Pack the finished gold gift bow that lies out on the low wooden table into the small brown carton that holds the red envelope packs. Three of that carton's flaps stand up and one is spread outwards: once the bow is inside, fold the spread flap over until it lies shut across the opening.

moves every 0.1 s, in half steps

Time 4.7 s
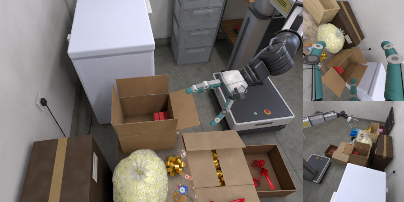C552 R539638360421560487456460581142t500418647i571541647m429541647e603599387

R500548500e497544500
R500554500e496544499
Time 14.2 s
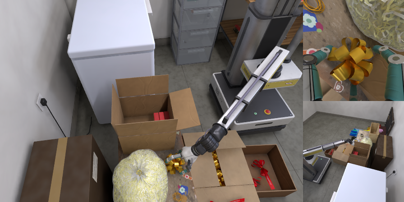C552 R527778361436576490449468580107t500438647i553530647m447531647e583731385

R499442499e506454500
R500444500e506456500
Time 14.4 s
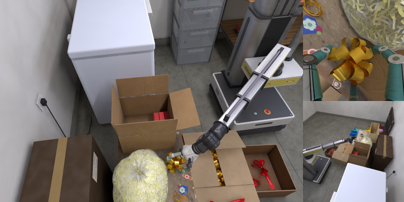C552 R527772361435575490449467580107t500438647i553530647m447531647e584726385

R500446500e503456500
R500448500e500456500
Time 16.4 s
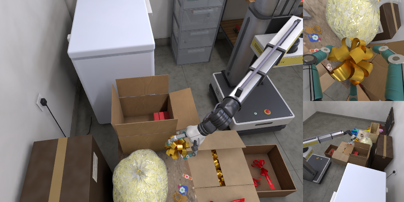C552 R527724361436576490449468580107t500438647i553530647m447531647e583677385

hold
hold
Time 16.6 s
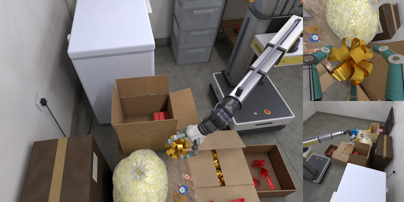C552 R527724361436576490449468580107t500438647i553530647m447531647e583677385

R523492516500500506500
R550484532498502511500
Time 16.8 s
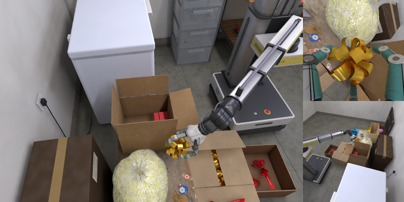C552 R528723362435575490449467579107t500438647i553530647m447531647e585677386

R574476546497502516500
R585472555497502519500
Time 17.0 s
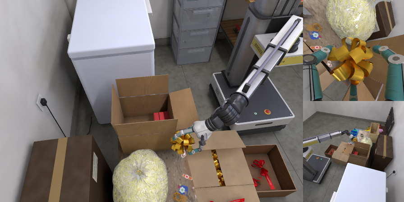C552 R536721367431572489452465580107t500438647i553530647m447531647e595677392

R583470570498502520500
R569472582498502517500
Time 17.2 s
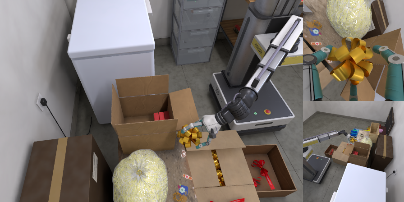C552 R545717374426566489455463581107t500438647i553530647m447531647e607677400

R540480593499502513500
R508488604499502507500
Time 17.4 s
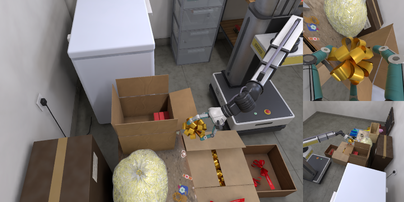C552 R550715384422562489457461582107t500438647i553530647m447530647e614677409

R475500605500502500500
R452506600501502496500
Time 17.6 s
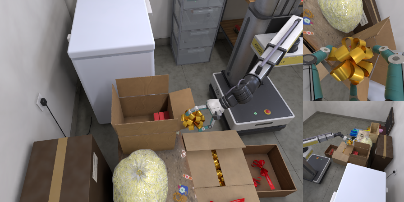C552 R548715395422562490458461582107t500438647i553530647m447531647e613677420

R432512587501502493500
R420514573501502490500
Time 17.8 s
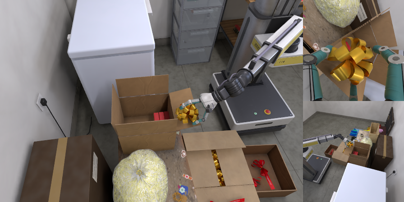C552 R541716405424564490458462582107t500438647i553530647m447531647e607677428

R406520550502502486500
R395526529502502483500
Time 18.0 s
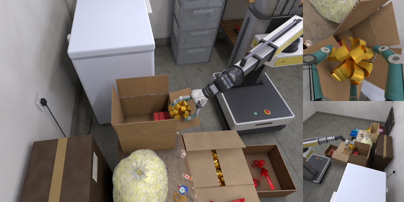C552 R531718411427567491456463582107t500438647i553530647m447531647e596677432

R392534515503502476500
R393538511504502471500
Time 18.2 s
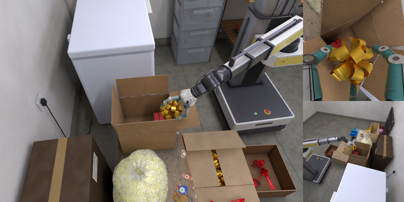C552 R520722413432573492454466582107t500438647i553530647m447531647e582677432

R393540508504502469500
R393542508504502466500
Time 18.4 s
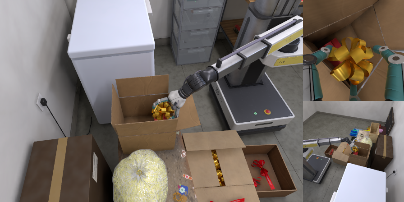C552 R509726414441581494451471582107t500438647i553530647m447530647e566677431

R393540508504502463500
R393536508505502462500
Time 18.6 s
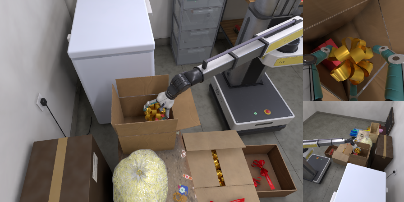C552 R497731415452588495448476582107t500438647i553530647m447530647e548677430

R391530507505500462500
R394524507505500462500
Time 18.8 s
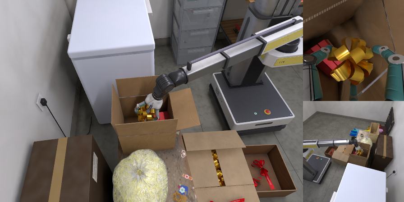C552 R486735416465594497445482582107t500438647i553530647m447530647e530677428

R414516506504502469500
R439510504502502477500
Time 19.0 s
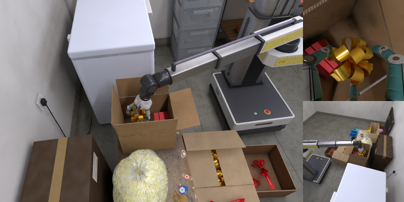C552 R476737416477597499443488582107t500438647i553530647m447530647e513677427

R469504504501500487500
hold
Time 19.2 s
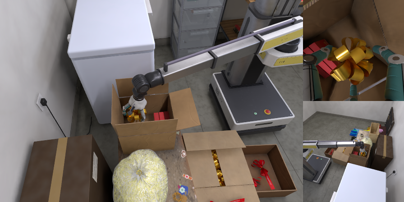C552 R472737417483599499443491582107t500438647i553530647m447530647e506677427

hold
hold
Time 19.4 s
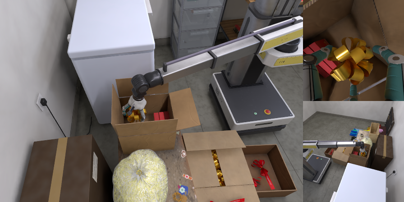C552 R473737417483599499443491582107t500438647i553530647m447530647e506677427

hold
R499506499e501506499
